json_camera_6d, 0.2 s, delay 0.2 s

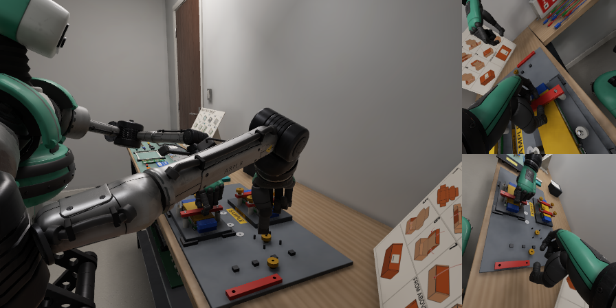R 60 136 525, 1 97 24, 9 -24 97, 16, tips 18 25 106, 17 69 107, 6 44 75, -10 40 66, -21 39 60. L -79 166 779, -1 97 22, -40 -21 89, 7, tips 18 -31 107, 18 -62 108, 6 -45 62, -10 -42 56, -22 -42 51. Base. Camera 400, 1 -97 -23
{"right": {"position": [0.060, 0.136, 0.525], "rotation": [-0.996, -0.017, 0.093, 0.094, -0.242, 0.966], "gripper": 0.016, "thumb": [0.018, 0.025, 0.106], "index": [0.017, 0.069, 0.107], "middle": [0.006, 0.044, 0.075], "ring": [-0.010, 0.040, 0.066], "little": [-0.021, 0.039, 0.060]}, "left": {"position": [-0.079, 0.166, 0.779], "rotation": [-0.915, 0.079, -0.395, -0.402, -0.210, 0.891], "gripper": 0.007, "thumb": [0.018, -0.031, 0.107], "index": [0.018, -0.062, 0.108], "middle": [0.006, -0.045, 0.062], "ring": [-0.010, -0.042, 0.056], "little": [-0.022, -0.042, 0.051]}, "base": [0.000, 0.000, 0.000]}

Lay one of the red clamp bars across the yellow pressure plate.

{"right": {"position": [0.060, 0.136, 0.525], "rotation": [-0.996, -0.017, 0.092, 0.093, -0.241, 0.966], "gripper": 0.016, "thumb": [0.018, 0.025, 0.106], "index": [0.017, 0.069, 0.108], "middle": [0.006, 0.044, 0.075], "ring": [-0.010, 0.041, 0.066], "little": [-0.021, 0.039, 0.060]}, "left": {"position": [-0.079, 0.173, 0.781], "rotation": [-0.915, 0.079, -0.395, -0.402, -0.210, 0.891], "gripper": 0.000, "thumb": [0.018, -0.035, 0.105], "index": [0.019, -0.056, 0.105], "middle": [0.006, -0.044, 0.063], "ring": [-0.011, -0.042, 0.056], "little": [-0.022, -0.042, 0.051]}, "base": [0.000, 0.000, 0.000]}
